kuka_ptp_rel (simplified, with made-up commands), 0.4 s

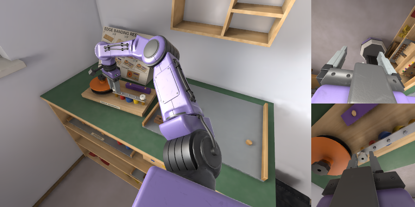R joints 130 51 15 59 -22 -84 118, 538 -578 889, 0 0 -100, -94 34 0, 37. L joints 165 -12 -11 120 35 -57 -5, 429 276 949, 0 0 -100, 0 -100 0, 94. Torso joints 673. Base. Head -67 44. Camera 82 -76 1393, 28 -66 -70, -92 -39 0

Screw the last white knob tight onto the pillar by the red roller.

R: PTP_REL {A1 -2.99, A2 4.13, A3 9.43, A4 -0.25, A5 -6.44, A6 -3.94, A7 -44.19}
